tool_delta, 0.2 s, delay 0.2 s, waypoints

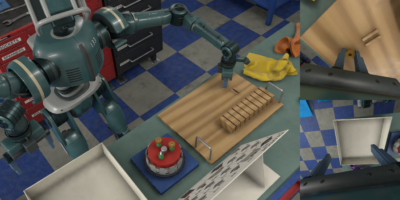R -403 845 539, 0 100 0, 68 0 73, 110. L 296 1147 1117, -1 100 0, -17 0 -99, 24. Base. Camera 2032, -4 74 67, 100 6 0

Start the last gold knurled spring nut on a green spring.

R500500500 L486532481500500491477 B500500500
